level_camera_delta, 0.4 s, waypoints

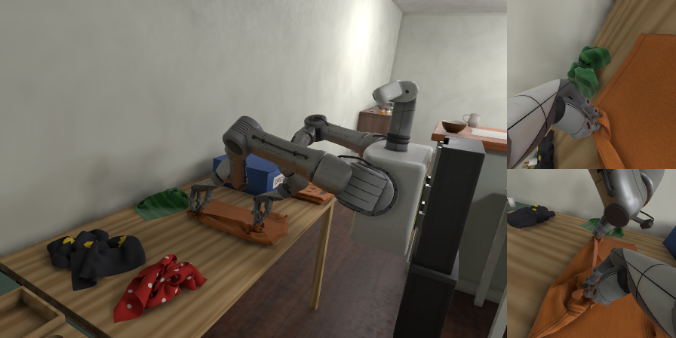R 60 603 1200, -21 91 -37, -86 0 50, 0, tips 17 43 134, 26 54 136, 2 52 135, -12 50 130. L -192 615 1301, -21 91 -37, 86 0 -50, 0, tips 17 -39 134, 26 -53 135, 2 -52 134, -11 -49 131. Base. Camera 1426, 2 31 95, 100 -7 0

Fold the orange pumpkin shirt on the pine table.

R499500499500500500500t506542475i491474486m503490494r500502501 L499500499500500500500t506456477i492525487m503510494r500498501 B501500500
